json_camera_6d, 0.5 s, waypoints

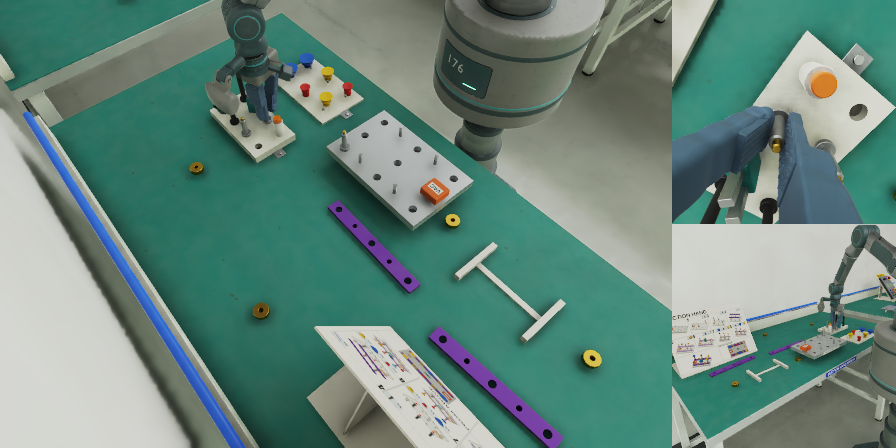R -169 -260 1105, 3 55 84, -51 73 -46, 10. Base. Camera 1652, -3 -54 -84
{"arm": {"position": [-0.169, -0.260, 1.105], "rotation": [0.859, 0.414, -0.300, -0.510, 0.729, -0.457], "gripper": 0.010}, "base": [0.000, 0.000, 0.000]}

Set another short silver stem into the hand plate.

{"arm": {"position": [-0.140, -0.289, 1.040], "rotation": [0.860, 0.414, -0.300, -0.510, 0.729, -0.457], "gripper": 0.000}, "base": [0.000, 0.000, 0.000]}
